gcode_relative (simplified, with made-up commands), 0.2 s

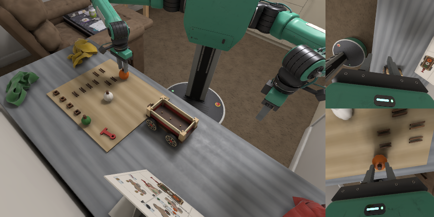R 444 -375 73, 0 0 -100, -36 -93 -1, 32. L 620 264 230, 1 -2 -100, 93 -37 1, 46. Camera 1125 46 724, -61 -17 -78, -34 94 6

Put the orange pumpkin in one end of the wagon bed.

T1 G91 G1 X0.2 Y0.7 Z-0.3 A0.0 B0.0 C0.0 S0.0
